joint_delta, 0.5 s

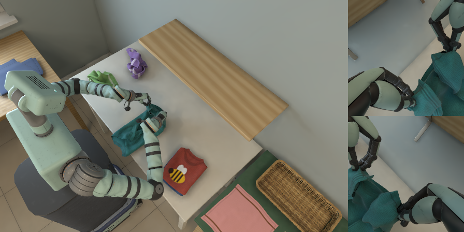R joints 40 38 -40 112 43 -79 74, 535 -90 114, 19 19 -96, 95 20 23, 0, tips 12 40 104, 19 45 106, 4 33 100. L joints 45 32 -46 109 39 -82 80, 535 43 111, 20 -19 -96, -95 20 -23, 0, tips 14 -36 105, 18 -48 105, 3 -43 105. Torso joints 252. Base. Camera 144 -643 1276, 34 39 -86, 76 -65 0

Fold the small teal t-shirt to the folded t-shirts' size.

R504497498485501510493500t502517493i497482493m500504503 L504498499485501511493500t501482492i499510496m500506497 B380500499
